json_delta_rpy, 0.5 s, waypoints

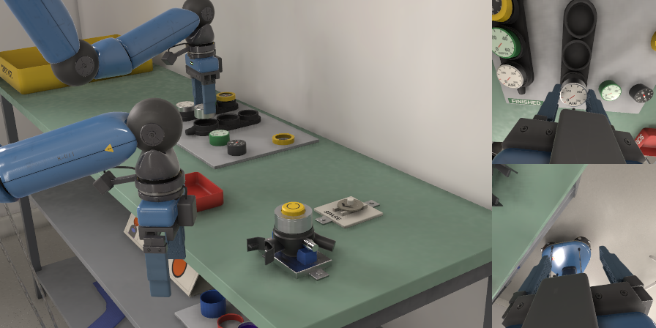R 475 -161 45, 0 0 -100, 0 -100 0, 94. L 409 544 75, 0 0 -100, 54 -84 0, 50. Base. Camera 709 -1014 564, -12 92 -38, 99 11 -4

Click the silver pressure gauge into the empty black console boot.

{"right": {"position": {"x": 0.0, "y": -0.1, "z": -0.1}}, "left": {"position": {"x": 0.2, "y": 1.3, "z": -7.3}, "grip": 0.41}, "base": {"forward": 0.0, "left": -0.1, "turn_left": 0.0}}
